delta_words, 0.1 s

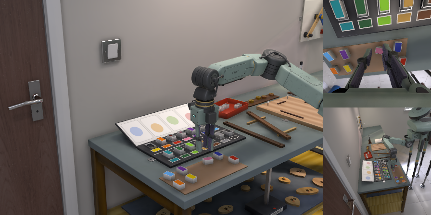R 143 625 1328, 1 100 1, 86 -1 51, 27. Base. Camera 685, 0 34 94, 100 1 0

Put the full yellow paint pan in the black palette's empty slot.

R left 21 near 54 ccw 7 B500500500
